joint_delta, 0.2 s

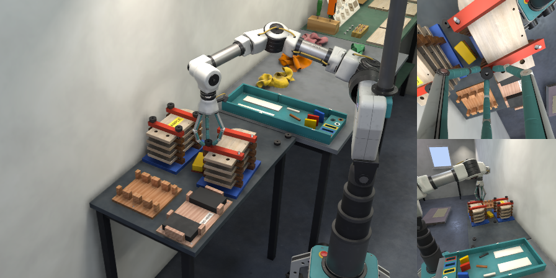R joints 107 15 -111 68 -70 81 121, 611 18 193, 0 0 -100, -30 95 0, 33, tips 0 -22 198, 20 12 199, -19 12 199. Torso joints 354. Base. Camera 227 1748 1437, 18 -80 -57, -98 -22 0

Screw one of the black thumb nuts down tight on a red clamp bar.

R486501522498477514146503t500498501i501500500m498501501 T502 B500500500
